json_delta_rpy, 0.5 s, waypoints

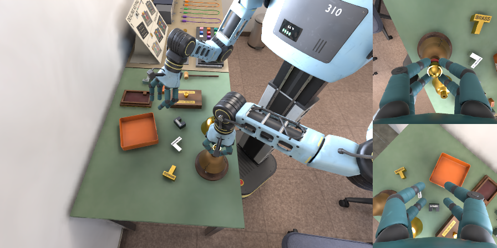R 493 -213 221, 47 3 -88, 6 -100 0, 35, tips 19 -26 131, 19 25 131, -19 25 131, -19 -25 131. L 418 34 155, 0 0 -100, 58 -82 0, 14, tips 19 15 131, 19 -16 131, -19 -15 131, -19 15 131. Base. Camera 690 212 749, -34 -45 -83, -81 59 1

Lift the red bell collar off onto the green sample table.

{"right": {"position": {"x": 0.8, "y": -0.3, "z": -0.3}, "grip": 0.32, "thumb": {"thumb_x": 0.0, "thumb_y": 0.0, "thumb_z": -0.4}, "index": {"index_x": 0.0, "index_y": -0.1, "index_z": 0.1}, "middle": {"middle_x": 0.0, "middle_y": -0.1, "middle_z": 0.1}, "ring": {"ring_x": 0.0, "ring_y": 0.1, "ring_z": 0.1}}, "left": {"position": {"x": 0.0, "y": -0.3, "z": -0.3}, "rotation": {"roll": 0.0, "pitch": 0.1, "yaw": 6.2}, "grip": 0.03, "thumb": {"thumb_x": 0.0, "thumb_y": -3.8, "thumb_z": 0.3}, "index": {"index_x": 0.0, "index_y": 7.2, "index_z": 0.5}, "middle": {"middle_x": 0.0, "middle_y": 7.4, "middle_z": 0.5}, "ring": {"ring_x": 0.0, "ring_y": -8.9, "ring_z": 0.1}}, "base": {"forward": 0.1, "left": 0.0, "turn_left": 0.0}}
